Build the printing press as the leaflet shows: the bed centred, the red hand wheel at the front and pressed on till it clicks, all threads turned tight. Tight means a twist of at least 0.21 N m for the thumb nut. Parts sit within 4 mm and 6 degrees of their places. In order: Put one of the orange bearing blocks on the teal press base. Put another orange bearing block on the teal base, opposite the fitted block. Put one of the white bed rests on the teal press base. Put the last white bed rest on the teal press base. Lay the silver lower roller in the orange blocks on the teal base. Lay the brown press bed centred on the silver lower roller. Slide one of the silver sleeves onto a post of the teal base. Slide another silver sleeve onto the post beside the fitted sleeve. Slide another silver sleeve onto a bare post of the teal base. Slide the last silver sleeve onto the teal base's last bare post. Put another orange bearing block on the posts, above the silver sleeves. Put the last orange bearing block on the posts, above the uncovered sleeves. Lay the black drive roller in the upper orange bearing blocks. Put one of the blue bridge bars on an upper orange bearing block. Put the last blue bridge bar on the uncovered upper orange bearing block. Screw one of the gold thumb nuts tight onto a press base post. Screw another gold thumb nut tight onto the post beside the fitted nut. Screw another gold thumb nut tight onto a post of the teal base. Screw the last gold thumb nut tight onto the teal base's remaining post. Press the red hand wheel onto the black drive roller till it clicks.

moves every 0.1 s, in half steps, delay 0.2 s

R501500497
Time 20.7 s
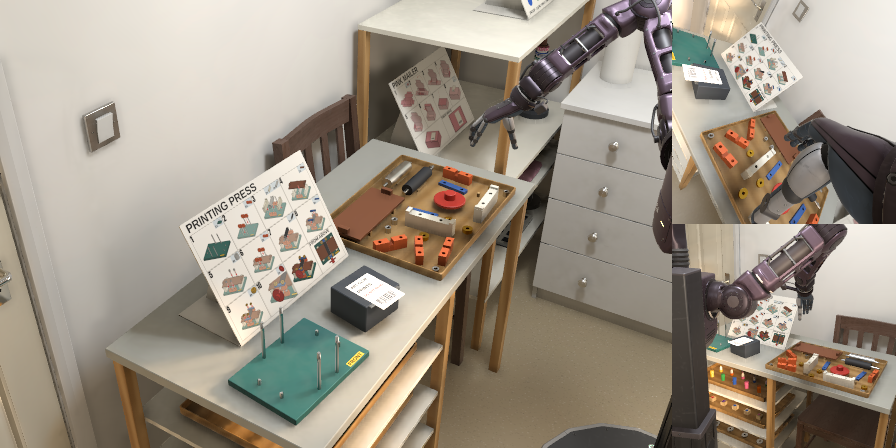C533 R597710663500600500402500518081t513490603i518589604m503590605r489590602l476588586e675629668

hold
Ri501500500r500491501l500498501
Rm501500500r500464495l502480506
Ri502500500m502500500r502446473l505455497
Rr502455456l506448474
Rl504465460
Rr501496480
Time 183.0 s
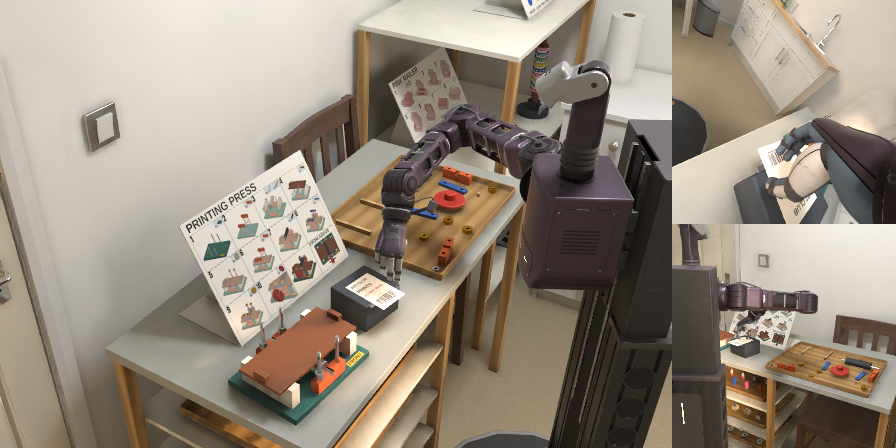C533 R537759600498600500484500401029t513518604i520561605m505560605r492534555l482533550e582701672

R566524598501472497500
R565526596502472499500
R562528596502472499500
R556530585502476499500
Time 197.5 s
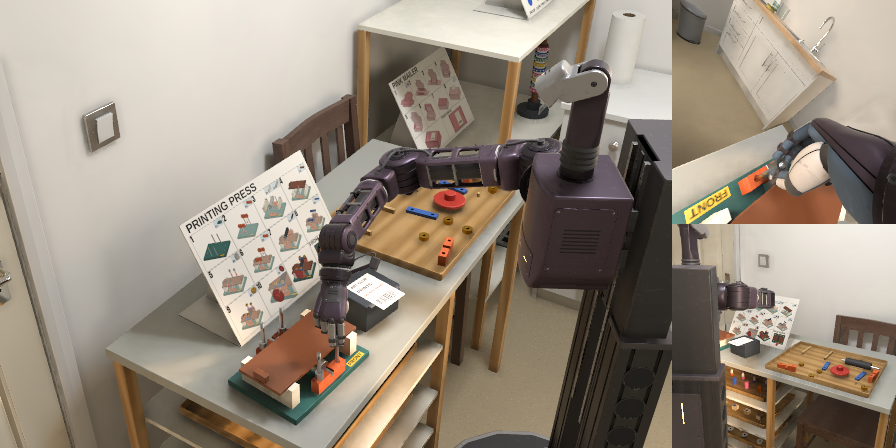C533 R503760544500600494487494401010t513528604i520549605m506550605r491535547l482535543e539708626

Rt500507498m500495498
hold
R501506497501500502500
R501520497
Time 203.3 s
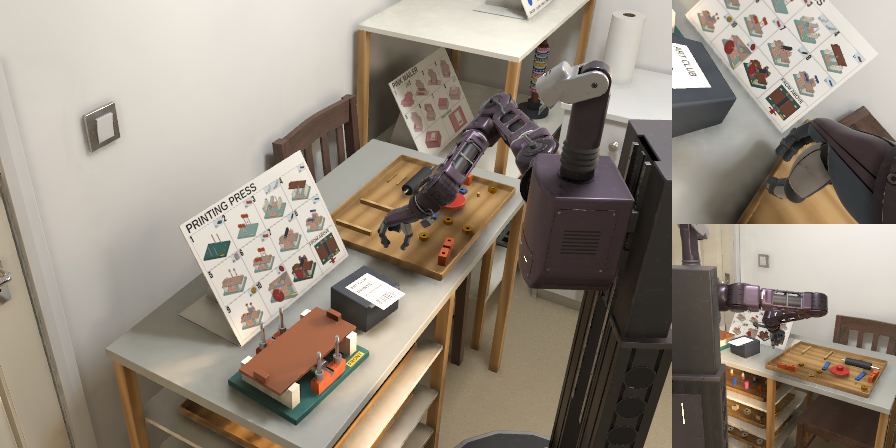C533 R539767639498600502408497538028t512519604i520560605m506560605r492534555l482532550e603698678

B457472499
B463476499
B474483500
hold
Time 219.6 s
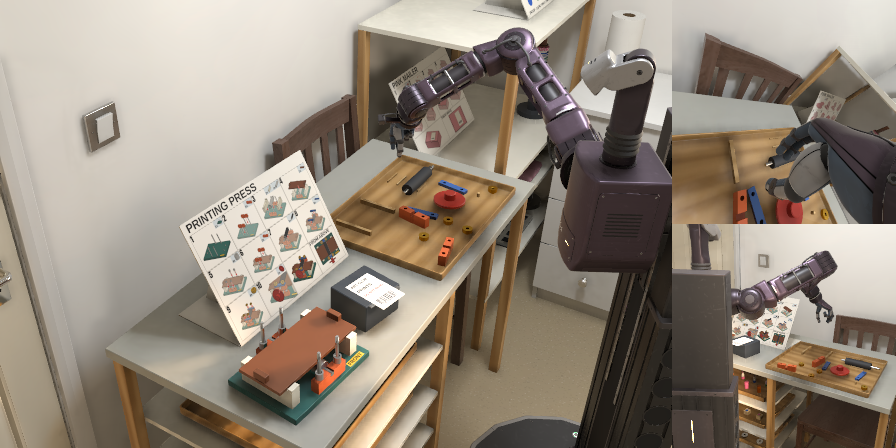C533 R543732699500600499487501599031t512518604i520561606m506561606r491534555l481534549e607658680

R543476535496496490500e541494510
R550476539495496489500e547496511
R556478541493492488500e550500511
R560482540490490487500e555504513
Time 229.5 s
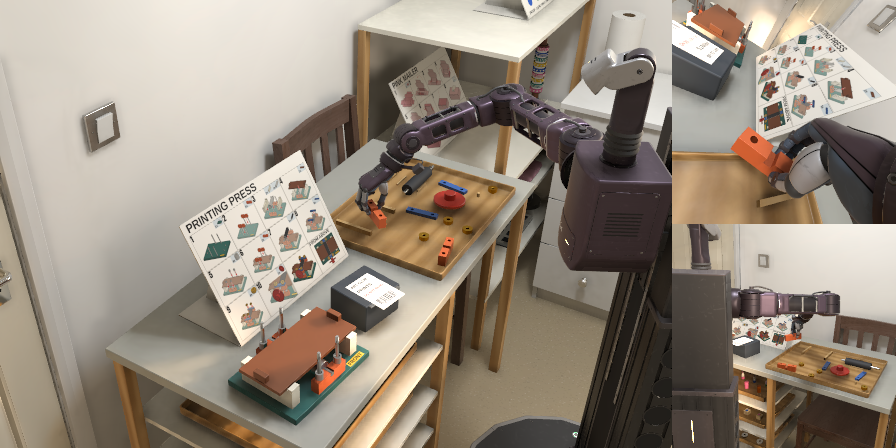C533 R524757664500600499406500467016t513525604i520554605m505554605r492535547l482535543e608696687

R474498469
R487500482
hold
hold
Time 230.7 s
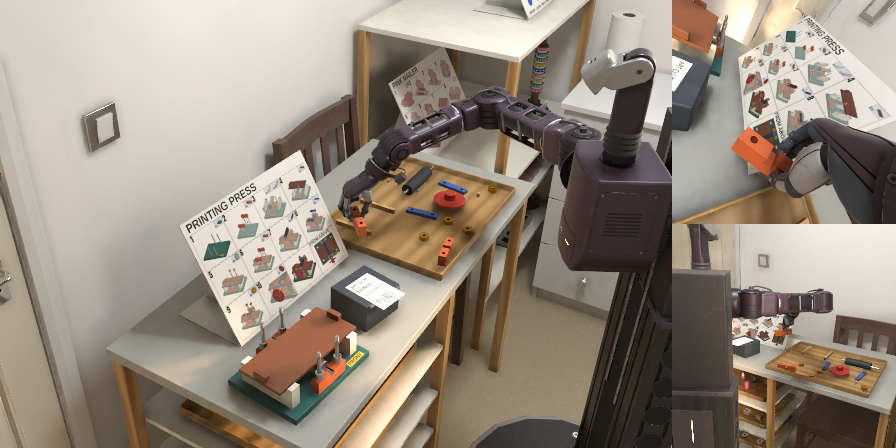C533 R515756654500600498402499478016t513525604i520554605m505554605r492535547l482535543e598696683

B501510496
B501520492
B502530488
B502541485
B503549481
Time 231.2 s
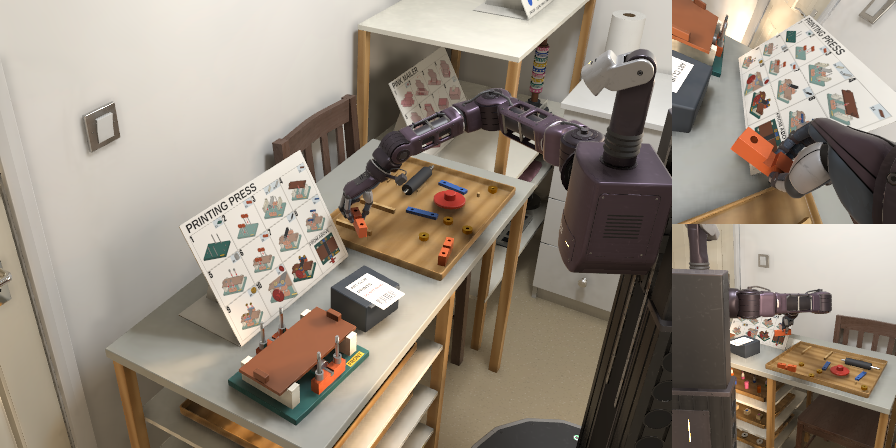C533 R515756652500600498402499479016t513525604i520554605m505554605r492535547l482535543e599696680

B504556478
B505561476
B505566475
B505568474
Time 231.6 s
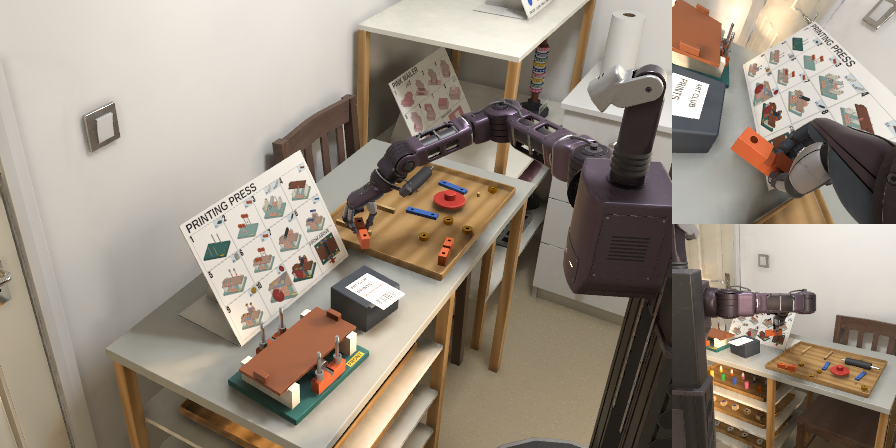C533 R517756639500600498401499484016t513525604i520554605m505554605r492535547l482535543e602696662

B505569473
B505568474
B505565475
B504561477
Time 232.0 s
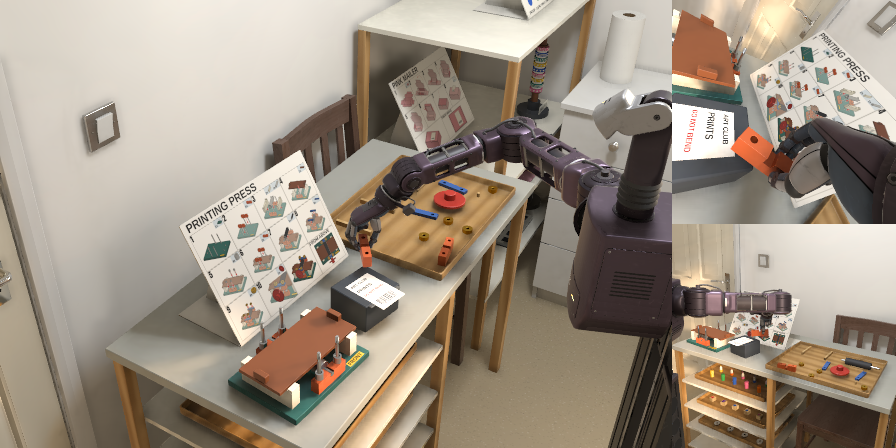C533 R519756618500600498400499493016t513525604i520554605m505554605r492535547l482535543e606696631

B504554479
B503547481
B503539484
B502530489
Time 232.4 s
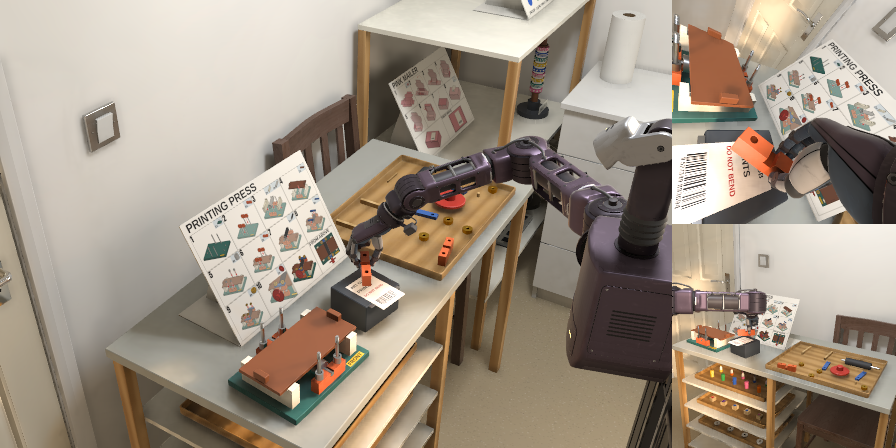C533 R519756603499600498400499499016t513525604i520554605m505554605r492535547l482535543e607696614

B501519493
hold
hold
hold
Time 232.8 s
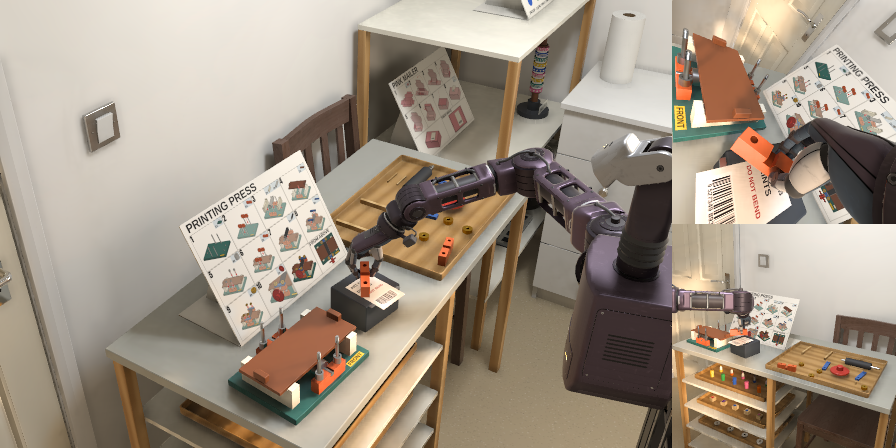C533 R518756594499600499400500502016t513525604i520554605m505554605r492535547l482535543e607696603

hold
hold
hold
hold
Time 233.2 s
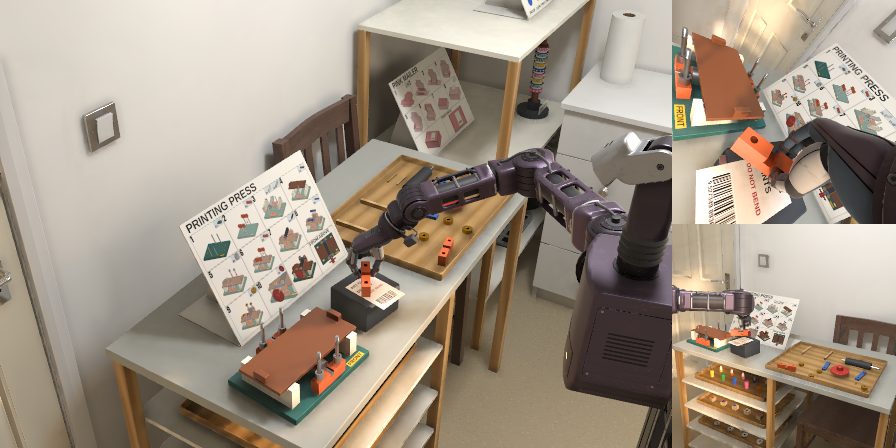C533 R519756595499600498400499503016t513525604i520554605m505554605r492535547l482535543e607696603

hold
R488494489500502500500
R470490479500506500500
R442484461500514500500
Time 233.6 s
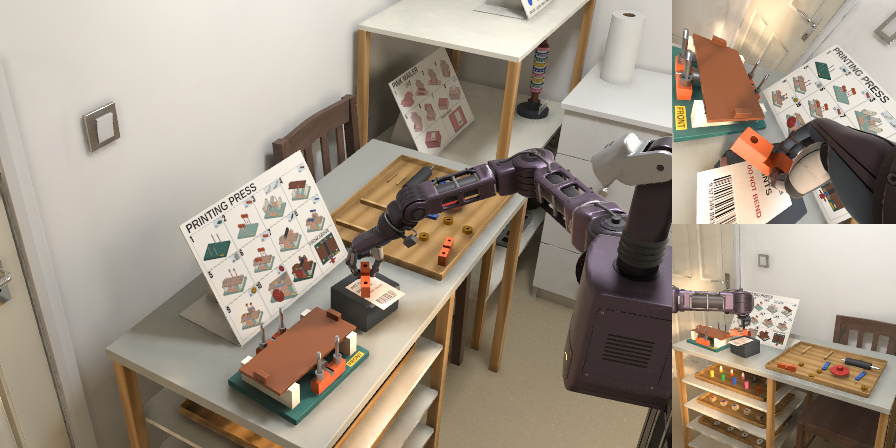C533 R518756595499600498400499503016t513525604i520554605m505554605r492535547l482535543e607696602

R422482450500524500500
R405478439500534500500
R400478435500538500500
R399478433500540500500
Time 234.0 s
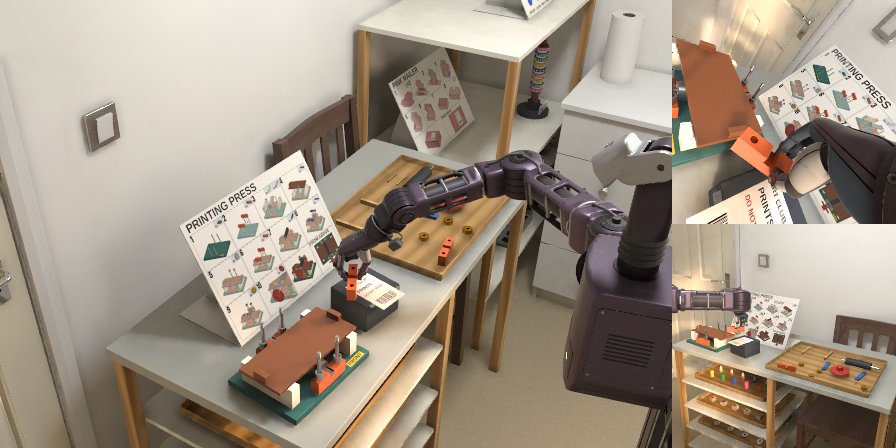C533 R507753587499600498401500514016t513525604i520554605m505554605r492535547l482535543e593696598

R402480434498542501500e393494430
R402482434498542501500e393492416
R406484436501540502500
R418494445501534502500
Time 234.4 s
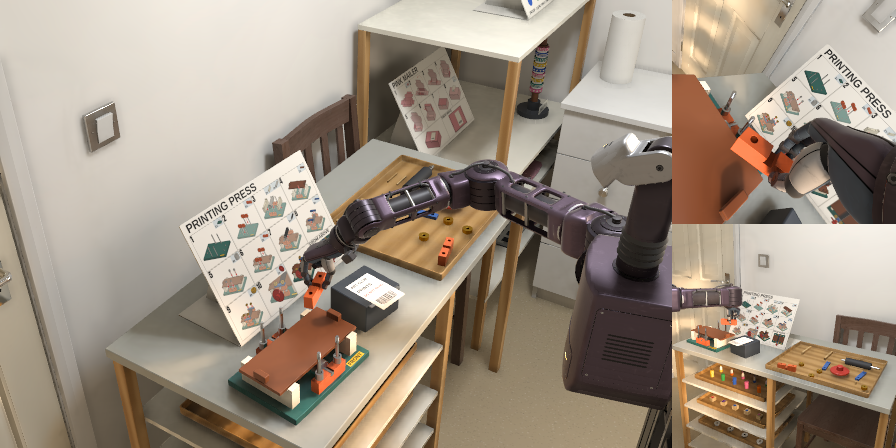C533 R490750576499600497407500536016t513525604i520554605m505554605r492535547l482535543e577696588

R438506456501528502500
R461514472500518500500
R479516485
hold
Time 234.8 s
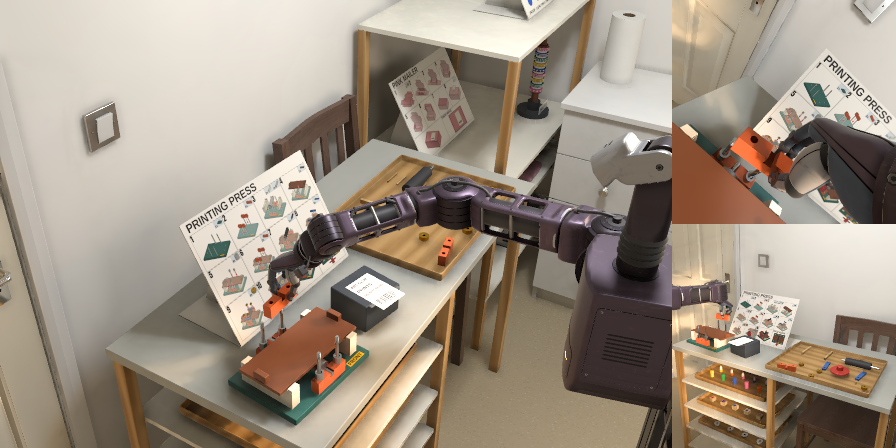C533 R474749566498600497418500557016t513525604i520554605m505554605r492535547l482535543e560696571

R499504498
R502500496501500502500
hold
hold
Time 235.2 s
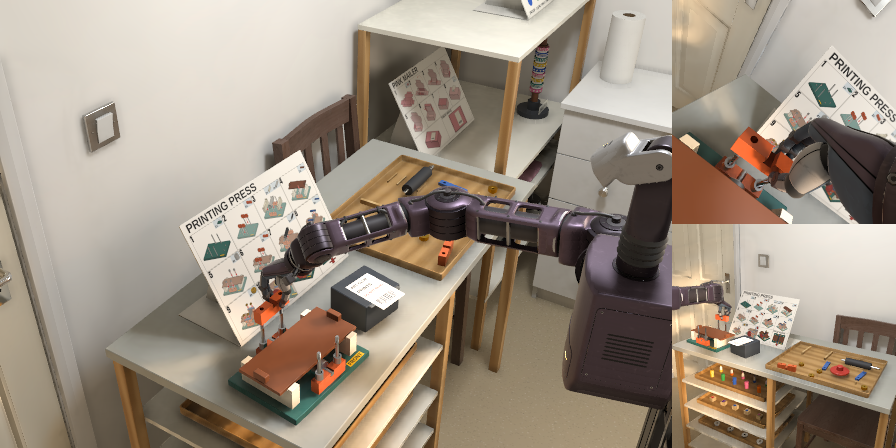C533 R471751564498600497420500560016t513525604i520554605m505554605r492535547l482535543e557698566

hold
R502498499499502503500
R501500497499504506500
R501502497500504507500
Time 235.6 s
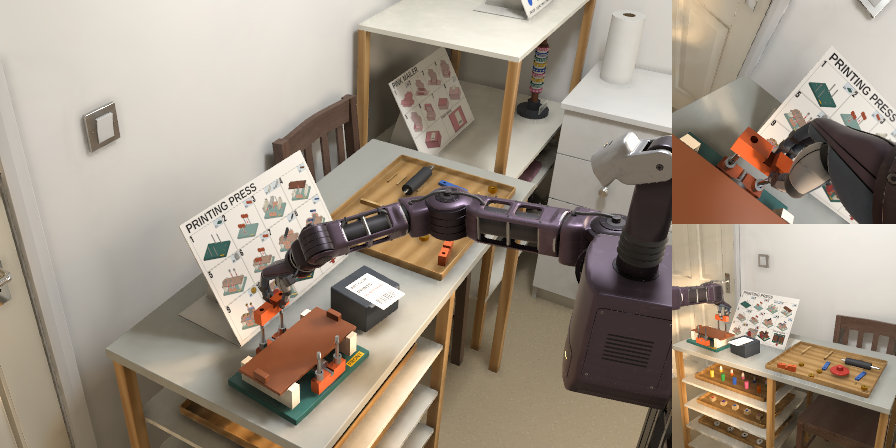C533 R471751564498600498420500560016t513525604i520554605m505554605r492535547l482535543e557698566

R502502496499502506500
R502502496
R501504497
R501510497501500502500
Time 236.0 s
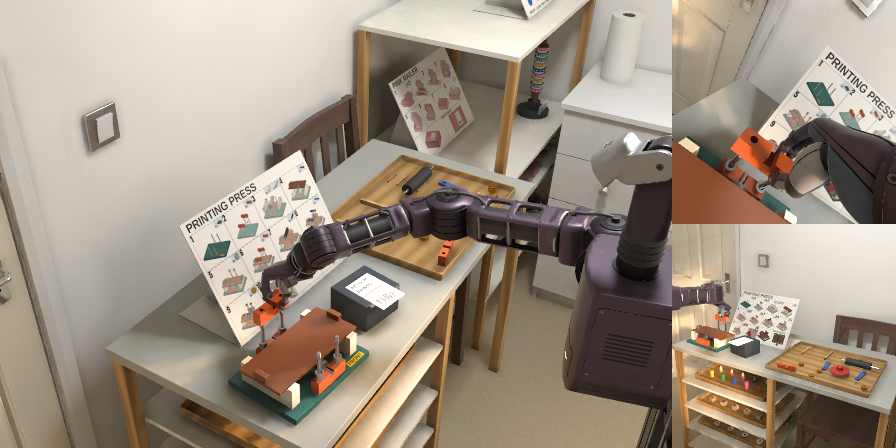C533 R471752564494600497421497562016t513525604i520554605m505554605r492535547l482535543e558699567

R501512497
R502514499
R502514499
R501512497
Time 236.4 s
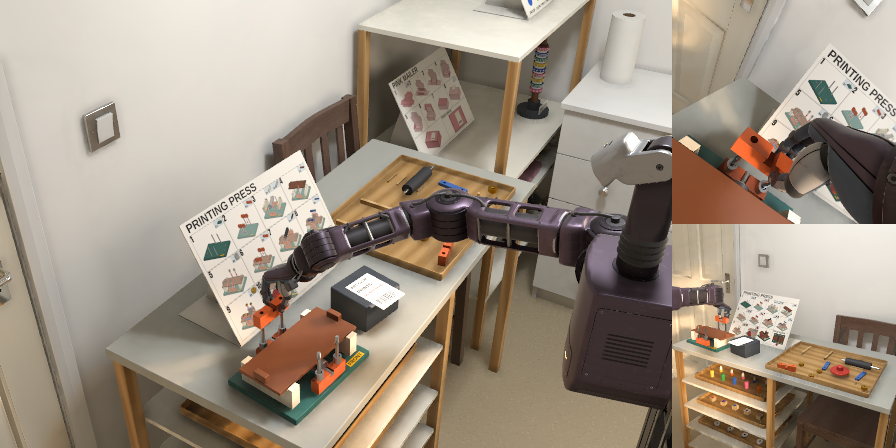C533 R471754564493600497421497562016t513525604i520554605m505554605r492535547l482535543e558700567

R502510496
R502504496500498500500
R503502498
R502500499500502500500
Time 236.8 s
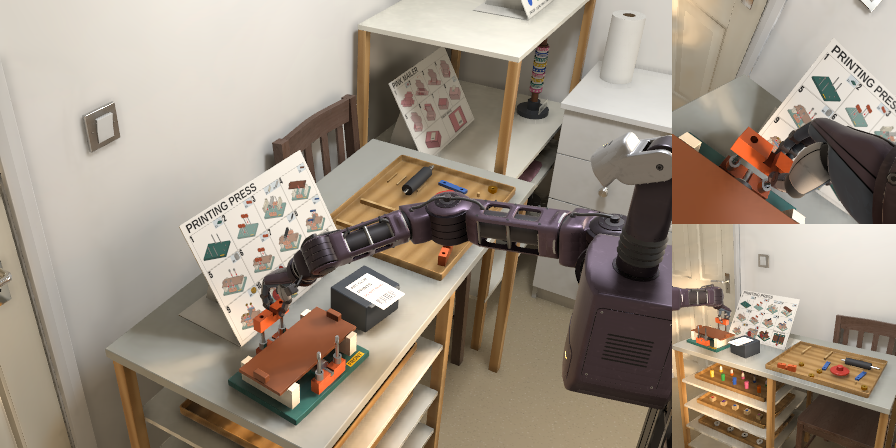C533 R471757564493600497421497562016t513525604i520554605m505554605r492535547l482535543e558701566

R502500499500506500500
hold
R499498498
R499498498500496500500
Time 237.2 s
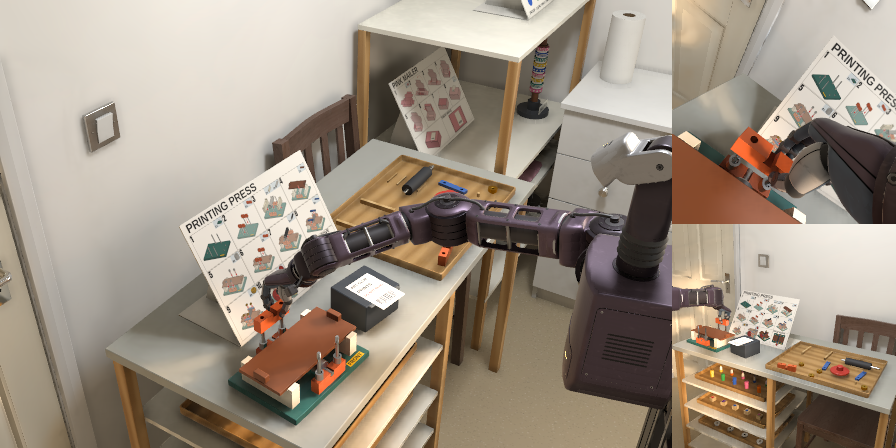C533 R471757564493600497422497563016t513525604i520554605m505554605r492535547l482535543e558702566

R500500496500494500500
R502502496
R503504498500500500500
hold
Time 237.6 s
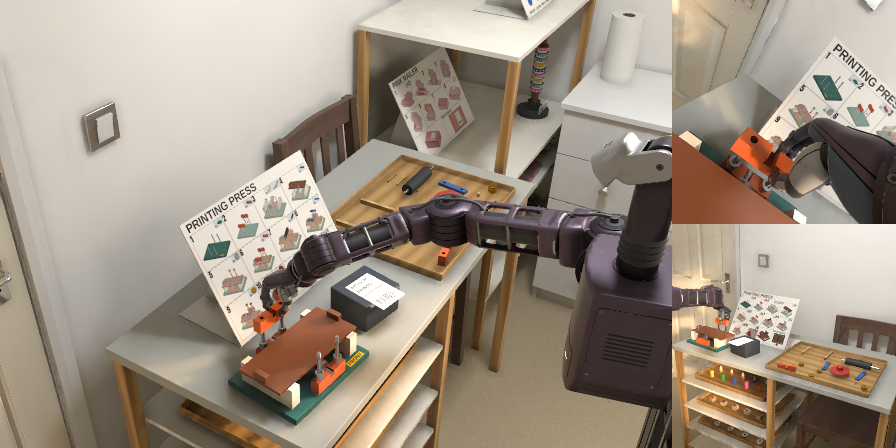C533 R471757564494600497421497561016t513525604i520553605m505554604r492535547l482535543e558702566

hold
hold
Rt501509498i500493498r500501500
hold
hold
